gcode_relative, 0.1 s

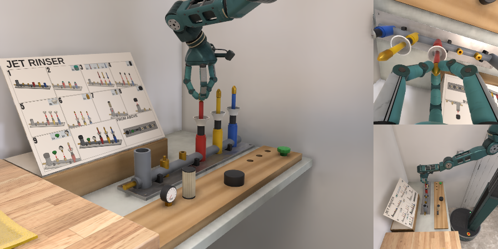R 625 99 201, 0 -5 -100, -11 99 -5, 11, tips 0 -13 152, 12 7 152, -12 7 152. Base. Camera -284 673 382, 84 -48 -25, -50 -87 0

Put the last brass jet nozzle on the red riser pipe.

G91 G1 X0.0 Y0.0 Z0.0 A0.0 B0.0 C0.0 S8.5
M100 (thumb) 0.0 -2.5 1.0
M100 (index) 3.1 1.5 1.5
M100 (middle) -3.1 1.6 1.5
